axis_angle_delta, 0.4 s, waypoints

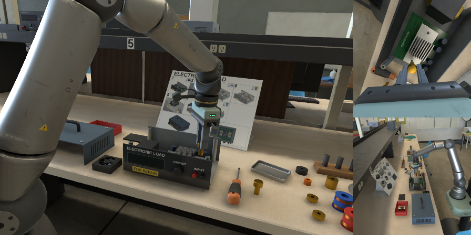R 456 -251 104, 0 0 -100, 84 54 0, 24. Base. Camera -194 -362 388, 91 28 -30, 31 -95 6

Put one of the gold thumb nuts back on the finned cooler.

position: 0.0 -0.2 -0.8; gripper: 0.0
base: 0.0 0.0 0.0
